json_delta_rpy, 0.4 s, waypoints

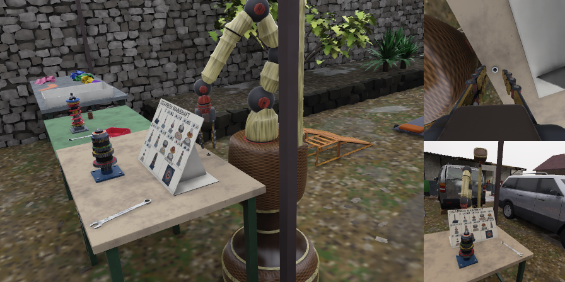R 279 -103 63, -1 0 -100, 93 -38 -1, 40. Base. Camera 985 1333 670, -42 -84 -35, -88 48 -7

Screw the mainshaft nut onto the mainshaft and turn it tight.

{"arm": {"position": {"x": 0.7, "y": -4.2, "z": -19.6}, "rotation": {"roll": 0.4, "pitch": -0.1, "yaw": 3.0}}, "base": {"forward": 0.1, "left": 0.0, "turn_left": 0.0}}
